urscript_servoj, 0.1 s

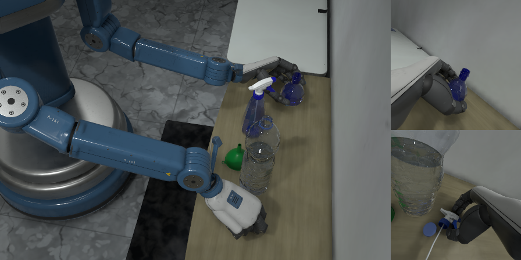R joints 61 -12 -84 35 54 -39 30, 835 269 25, -11 10 -99, 88 47 -5, 63, tips 21 25 177, 33 109 178, 9 108 178, -14 57 94, -30 55 85. L joints -7 -2 34 96 -61 -29 130, 570 711 50, 81 37 -46, 30 -93 -22, 74, tips 21 -17 177, 30 -111 178, 6 -114 178, -17 -110 173, -39 -109 155. Torso joints 231. Camera 1229 -154 1151, -51 35 -79, 57 82 0
servoj([1.0627, -0.2068, -1.4742, 0.6084, 0.9486, -0.6787, 0.5156]) # right
rq_move(138) # right
set_thumb([0.021, 0.025, 0.177]) # right
set_index([0.033, 0.109, 0.178]) # right
set_middle([0.009, 0.108, 0.178]) # right
set_ring([-0.014, 0.057, 0.094]) # right
set_little([-0.030, 0.055, 0.085]) # right
servoj([-0.1257, -0.0279, 0.5997, 1.6774, -1.0606, -0.5122, 2.2641]) # left
rq_move(116) # left
set_thumb([0.021, -0.017, 0.177]) # left
set_index([0.030, -0.111, 0.178]) # left
set_middle([0.006, -0.114, 0.178]) # left
set_ring([-0.017, -0.110, 0.173]) # left
set_little([-0.039, -0.109, 0.155]) # left
set_torso([0.231])

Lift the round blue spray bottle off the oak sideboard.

servoj([1.0628, -0.2076, -1.4736, 0.6064, 0.9501, -0.6792, 0.5136]) # right
rq_move(140) # right
set_thumb([0.021, 0.026, 0.177]) # right
set_index([0.033, 0.107, 0.178]) # right
set_middle([0.009, 0.107, 0.178]) # right
set_ring([-0.015, 0.057, 0.093]) # right
rq_move(146) # left
set_thumb([0.021, -0.026, 0.176]) # left
set_index([0.030, -0.108, 0.178]) # left
set_middle([0.006, -0.111, 0.178]) # left
set_ring([-0.018, -0.108, 0.173]) # left
set_little([-0.039, -0.110, 0.155]) # left
